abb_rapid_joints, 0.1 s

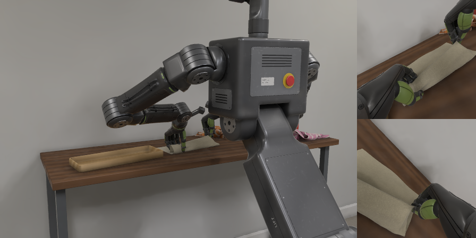R joints 43 35 -55 102 31 -72 42, 525 -135 38, 0 0 -100, 98 21 0, 0, tips 13 42 125, 20 51 126, 4 46 125, -13 47 122, -27 49 109. L joints 52 39 -85 118 15 -70 93, 439 62 18, 7 -24 -97, -100 -2 -7, 20, tips 17 -32 124, 21 -72 125, 4 -63 126, -13 -63 121, -28 -65 109. Torso joints 404. Base. Camera -835 729 376, 88 -45 -16, -46 -89 0
T_ROB_R: MoveAbsJ [43.2,35.3,-54.9,102.2,30.6,-71.6,41.6], vmax, fine, tool0;
T_ROB_R: g_MoveTo 0.0;
T_ROB_R: Set_thumb [13.5,41.5,124.6];
T_ROB_R: Set_index [19.8,51.3,125.9];
T_ROB_R: Set_middle [4.0,46.0,125.2];
T_ROB_R: Set_ring [-12.8,46.5,121.7];
T_ROB_R: Set_little [-27.2,49.0,109.1];
T_ROB_L: MoveAbsJ [52.2,38.9,-85.1,118.0,14.6,-70.2,92.7], vmax, fine, tool0;
T_ROB_L: g_MoveTo 20.2;
T_ROB_L: Set_thumb [17.1,-32.4,123.9];
T_ROB_L: Set_index [21.1,-71.9,124.5];
T_ROB_L: Set_middle [3.5,-63.5,125.8];
T_ROB_L: Set_ring [-13.0,-63.2,121.3];
T_ROB_L: Set_little [-28.0,-64.8,109.3];
Set_torso [404.0];
Set_base [0.0,0.0,0.0];

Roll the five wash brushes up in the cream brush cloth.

T_ROB_R: MoveAbsJ [42.5,34.8,-55.2,100.5,29.7,-69.9,41.3], vmax, fine, tool0;
T_ROB_R: Set_thumb [17.6,64.3,115.0];
T_ROB_R: Set_index [19.4,37.8,120.7];
T_ROB_R: Set_middle [4.7,40.9,122.6];
T_ROB_R: Set_ring [-12.8,47.2,121.7];
T_ROB_R: Set_little [-27.2,49.5,109.0];
T_ROB_L: MoveAbsJ [52.1,38.8,-85.1,117.8,14.6,-70.0,92.8], vmax, fine, tool0;
T_ROB_L: g_MoveTo 5.7;
T_ROB_L: Set_thumb [15.6,-41.8,121.2];
T_ROB_L: Set_index [21.1,-69.5,124.2];
T_ROB_L: Set_middle [4.3,-57.6,124.5];
T_ROB_L: Set_ring [-13.0,-63.0,121.2];
